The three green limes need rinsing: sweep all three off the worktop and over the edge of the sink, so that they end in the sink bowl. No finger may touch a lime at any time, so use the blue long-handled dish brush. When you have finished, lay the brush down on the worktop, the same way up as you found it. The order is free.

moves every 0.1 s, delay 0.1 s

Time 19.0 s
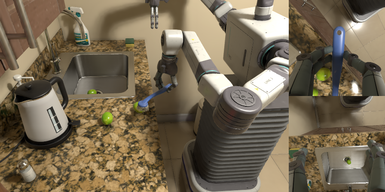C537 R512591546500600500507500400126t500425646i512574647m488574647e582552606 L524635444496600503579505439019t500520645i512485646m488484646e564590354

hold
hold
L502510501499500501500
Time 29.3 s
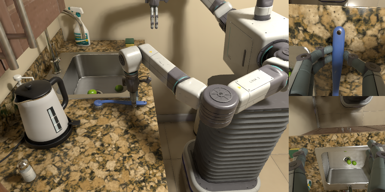C537 R512591546500600500507500400126t500425646i512574647m488574647e582553606 L489650435505600505506505400019t500520645i512484646m488485646e556597366

Lt500501500i500499500m500499500
Lt500501500m500499500
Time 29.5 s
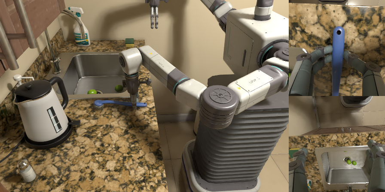C537 R512591546500600500507500400126t500425646i512574647m488574647e582553606 L489651435505600505506505400020t500521645i512484647m488484646e557597366

Lt500502500i500499500m500498500
Lt500502500i500498500m500498500
Lt500505500i500493500m500493500
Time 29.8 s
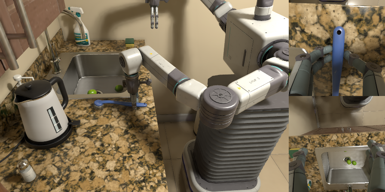C537 R512591546500600500507500400126t500425646i512574647m488574647e582552606 L489651435505600505506505400023t500523645i512482647m488482647e557598366

Lt500506500i500492500m500493500
Lt500503500m500494500
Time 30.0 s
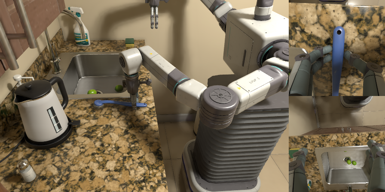C537 R512591546500600500507500400126t500425646i512574647m488574647e582552606 L489651435505600505506505400027t500525645i512480647m488481646e557598366

hold
Lt500499500m500498500
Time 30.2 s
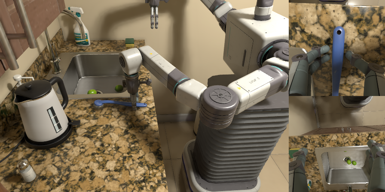C537 R512591546500600500507500400126t500425646i512574647m488574647e582552606 L489651435505600505506505400035t500528645i512475647m488476647e557598366

hold
hold
L501488500501499500500t500504500i500496500m500496500e498493502
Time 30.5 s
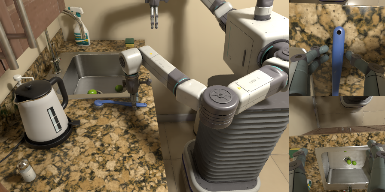C537 R512591546500600500507500400126t500425646i512574647m488574647e582552606 L489651435505600505506505400036t500527645i512474647m488474647e557598366

L502476500t500503500i500497500e498488501
L507462500t500508500i500492500m500492500e499485498
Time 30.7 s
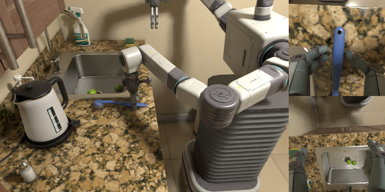C537 R512591546500600500507500400126t500425646i512574647m488574647e582552606 L489648436505600506507505400039t500529645i512473647m488473647e557596366

L516455500t500502500i500497500m500497500e501484495
L525452500t500507500i500493500m500493500e504483492
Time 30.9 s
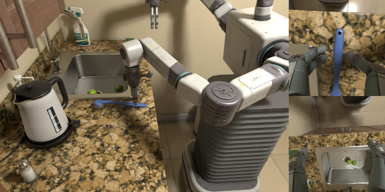C537 R512591547500600500507500400126t500425646i512574647m488574647e582553606 L492637436505600506507506400048t500533645i512468647m488468647e557591364

L531458501t500502500i500497500m500497500e506485491
L529467501t500508500i500492500m500492500e505488492
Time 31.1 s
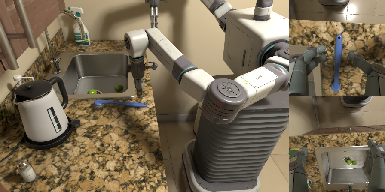C537 R512591546500600500507500400126t500425646i512574647m488574647e582553606 L497630436505600506507506400051t500535645i512467647m488467647e558589363

L520479500t500511500i500489500m500489500
L510489500
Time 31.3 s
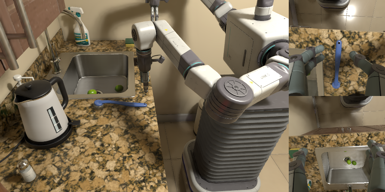C537 R512591546500600500507500400126t500425646i512574647m488574647e582553606 L502624436504600506507506400058t500538645i512463647m488463647e559586360

hold
hold
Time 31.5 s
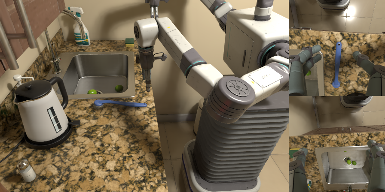C537 R512591546500600500506500400126t500425646i512574647m488574647e582553606 L504622437505600506507506400071t500545645i512457647m488456647e560586359

hold
Li500499500
hold
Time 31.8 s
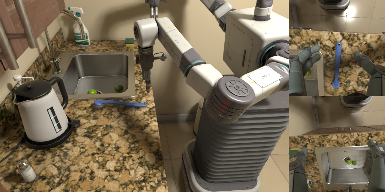C537 R512591546500600500507500400126t500425646i512574647m488574647e582553606 L504623437505600506507506400074t500546645i512455647m488455647e560586359

hold
hold
